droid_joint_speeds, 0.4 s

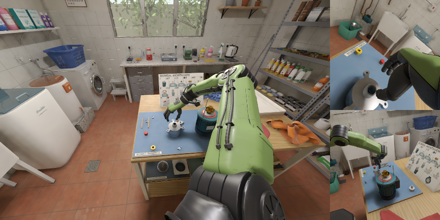R joints -47 111 71 56 70, 448 -492 140, 6 8 -99, 58 81 11, 46, tips 15 17 124, 24 77 126, 6 77 125, -10 40 66. Torso joints 696. Base. Head -47 38. Camera 109 -63 643, 54 -57 -62, -73 -69 0

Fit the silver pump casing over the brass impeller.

[-0.25, 0.22, -0.21, 0.31, -0.34, 0.52, 0.000, 0.000, 0.000, 0.000, 0.000, 0.000, 0.000, 0.000, 0.000, 0.000, 0.000, 0.000, 0.000, 0.000, 0.000, 0.000, 0.00, 0.00]
